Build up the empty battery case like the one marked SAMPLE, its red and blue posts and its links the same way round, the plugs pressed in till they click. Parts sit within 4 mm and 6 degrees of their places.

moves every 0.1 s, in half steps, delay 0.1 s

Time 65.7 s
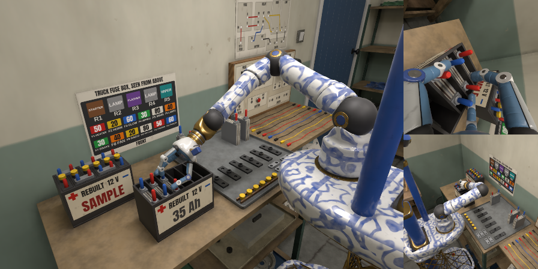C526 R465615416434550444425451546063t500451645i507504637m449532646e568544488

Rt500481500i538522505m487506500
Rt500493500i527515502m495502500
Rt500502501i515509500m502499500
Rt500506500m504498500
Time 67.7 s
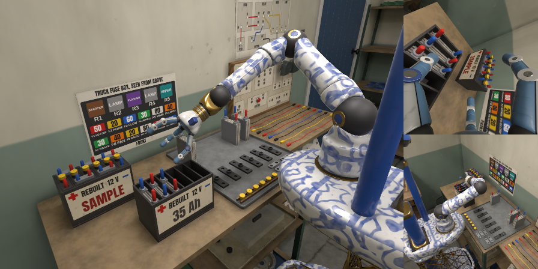C526 R466597438422551463439457567129t500427646i562536647m437537647e582528487

R506484609497544495500e542504514
R506484608497544493500e534498506
R506484608497546493500e525494502
R511486610499548494500e520492500
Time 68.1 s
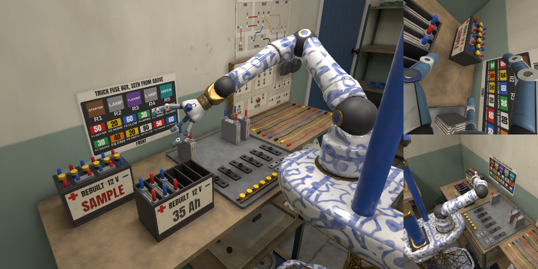C526 R467594462417555488462461584129t500427646i562536647m437537647e591528490

R514486608501548493500e514492498
R519488608503552492500e509492496
R524490605504554494500e501490493
R531492605506558493500e494488492
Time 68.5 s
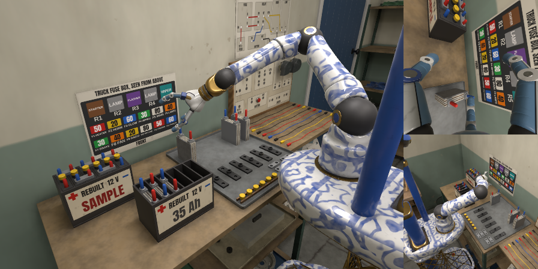C526 R470591486421559518493463593129t500427646i562536647m437537647e595526489

R537496604506560493500e485488491
R544500601506562495500e480490490
R550500598508564494500e473494488
R557502595508566494500e465498490
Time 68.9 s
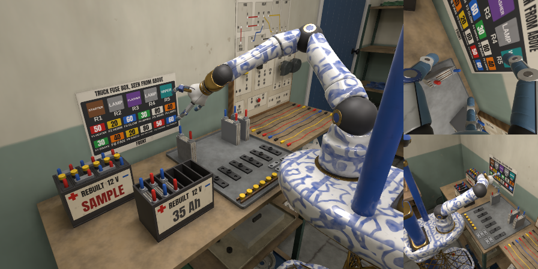C526 R479590510439561550531460586129t500427646i562536647m437537647e593524487

R561504589509568496500e459502492
R565508584512568497500e455510494
R568512576512568497500e454518497
R572512570511568499500e454526501
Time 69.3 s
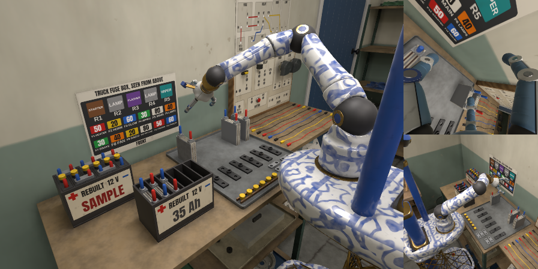C526 R491591529468559574562455564129t500427646i562536647m437537647e586525486

R574514565509568500500e458530504
R578516563509568500500e459536506
R580516558510568502500e461542507
R581518555510566502500e465548510
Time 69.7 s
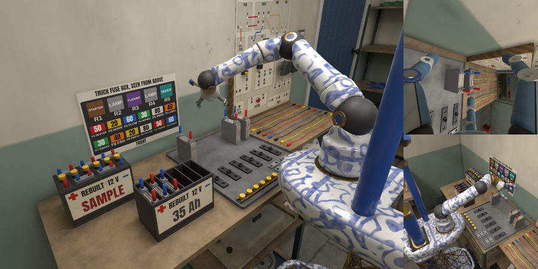C526 R509593544508554584585452523129t500427646i562536647m437537647e578531487

R580518554509566500500e465554510
R580522554508566503500e463562510
R577530553506564504500
R561540542505552502500
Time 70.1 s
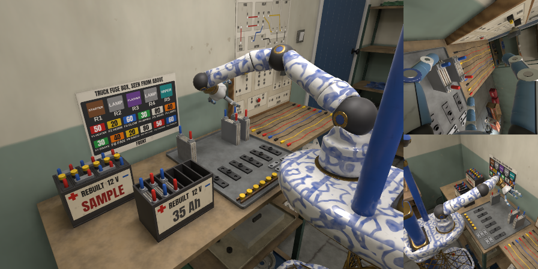C526 R528597556547550573585454476129t500427646i562536647m437537647e572542489

R538550524504532500500
R515542509503512501500
R503520503
hold
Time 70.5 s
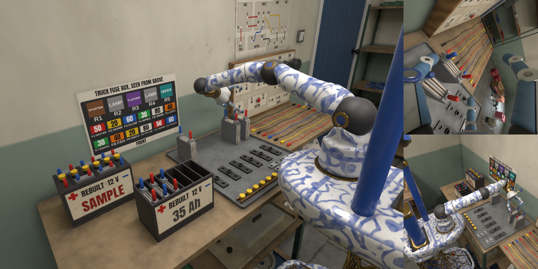C526 R540607563567550555574457449129t500427646i562536647m437537647e566554490

hold
hold
R492512502
R486528504
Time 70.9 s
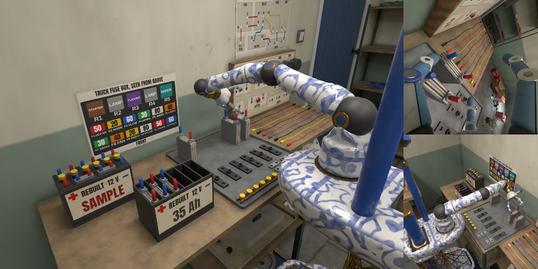C526 R540607564567550555574457449129t500427646i562536647m437537647e566554490

R488534503499498498500
R494534501
R497532499
R500528500
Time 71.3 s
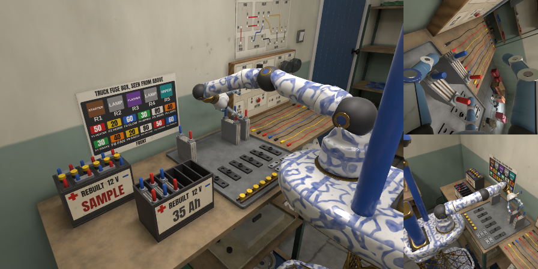C526 R538614564567549556574456449129t500427646i562536647m437537647e563560489

R500516500
hold
R500500500
hold
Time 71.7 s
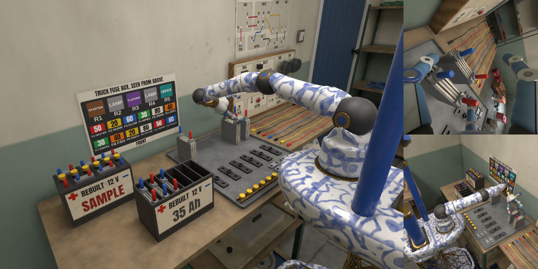C526 R537618564567549556574456450129t500427646i562536647m437537647e562563489

Rt500505500i498499499m502498500
Rt500511500i494496499m507496500
Rt500513500i490495500m510494500
Ri489494500m510494500
Rt500505500i489494500m510494500
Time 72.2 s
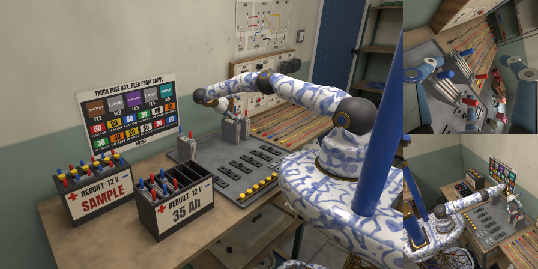C526 R538618564567549556574456450111t500439646i555532646m444532647e562562489

Rt500503500i489494500m499500500
Rt500504500i489494500
Rt500506500i489494500
Rt500508500i490494500
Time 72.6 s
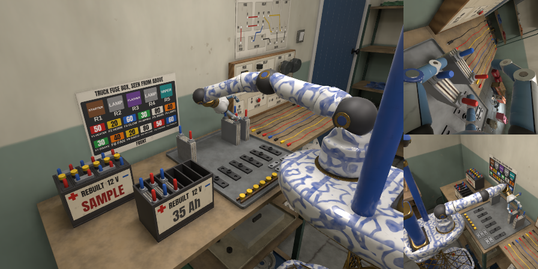C526 R538618564567549556574456450099t500443646i544526646m445532646e562562489

Rt500508500i490494500
Rt500507500i490494500
Rt500502500i490494500
Rt500498500i490494500
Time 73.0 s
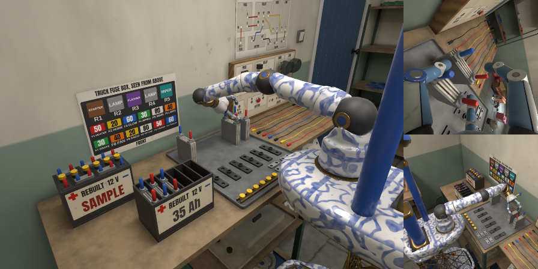C526 R537618564567549556574456450083t500451646i531518647m444532646e562562489

Ri490494500
Rt500505500i496498499m506496501
Rt500516498i488493493m519489500
Rt500525495i480488487m531482497
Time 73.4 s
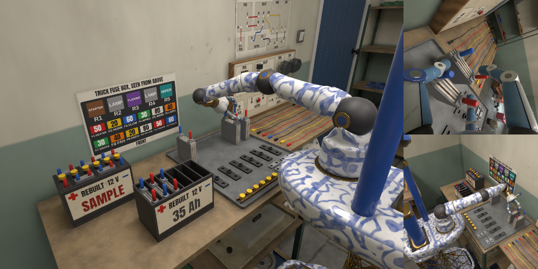C526 R538618564567549556574456450075t500451646i521513646m446532647e562563489

Rt500526494i479488486m533480495
Rt500527494i484490491m531477494
Ri493496498m527475495
Ri499499502m526473495
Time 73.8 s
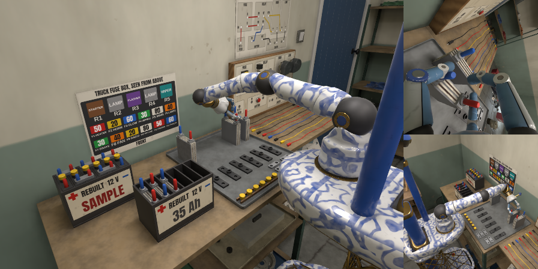C526 R537619564567549556574456449050t500458645i500500633m455533646e562563489

Rm525472495
hold
R501492497
R501490497i499500500m524471495
R499488498
R499484498
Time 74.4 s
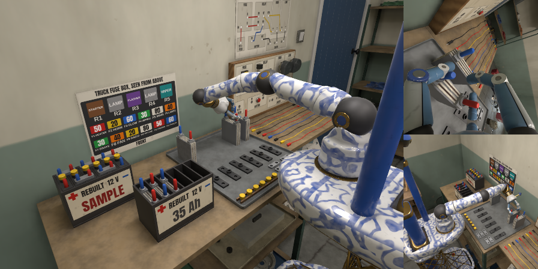C526 R538618564567549556574456450050t500458646i500500635m454532646e562562489

R499482498
R501480497
R501478497
R498472496
